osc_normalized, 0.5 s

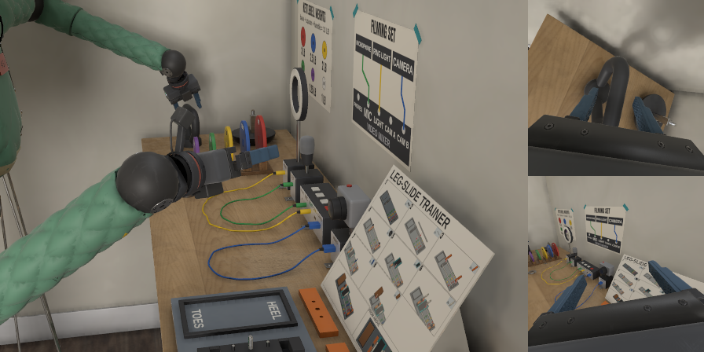R 563 -586 372, 83 56 -7, 55 -77 31, 110. L 696 698 130, 30 43 -85, 92 8 37, 62. Base. Camera 292 -1665 738, 26 91 -34, 96 -28 -1

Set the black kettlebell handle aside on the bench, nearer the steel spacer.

[0.000, 0.000, 0.000, 0.000, 0.000, 0.000, -1.00, 0.025, 0.024, -0.051, 0.000, 0.000, 0.000, 0.89, 0.000, 0.000, 0.000]
